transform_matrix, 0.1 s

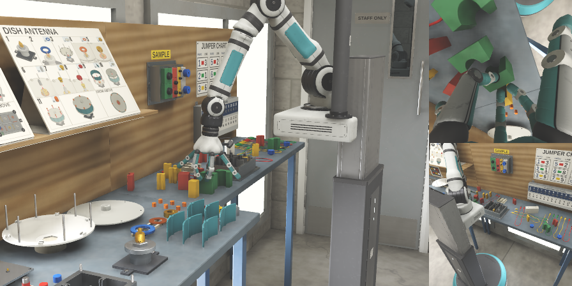R 369 339 63, 8 9 -99, -19 98 8, 25, tips 0 -20 146, 112 -36 130, 12 17 146, -12 16 146, -113 -37 129. Base. Camera -515 1938 540, 46 -87 -19, -88 -47 0
matrix: -0.978 -0.193 0.078 0.369 -0.186 0.978 0.092 0.339 -0.094 0.075 -0.993 0.063; gripper: 0.025; thumb: 0.000 -0.020 0.146; index: 0.112 -0.036 0.130; middle: 0.012 0.017 0.146; ring: -0.012 0.016 0.146; little: -0.113 -0.037 0.129
base: 0.000 0.000 0.000

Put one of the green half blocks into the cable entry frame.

matrix: -0.978 -0.193 0.079 0.369 -0.186 0.978 0.092 0.339 -0.095 0.076 -0.993 0.058; gripper: 0.016; thumb: 0.000 -0.015 0.146; index: 0.113 -0.037 0.129; middle: 0.010 0.014 0.146; ring: -0.010 0.013 0.146
